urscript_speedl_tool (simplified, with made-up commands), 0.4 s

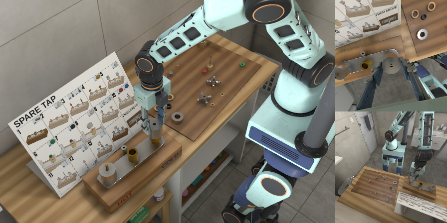R -51 957 759, 0 100 0, 71 0 70, 49. Base. Camera 1126, -1 76 65, 100 1 0

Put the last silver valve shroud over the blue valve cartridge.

speedl(in_tool([0.000, -0.001, 0.029, 0.00, 0.00, 0.00]), a=5)
rq_move(184)
set_base([0.000, 0.000, 0.000])
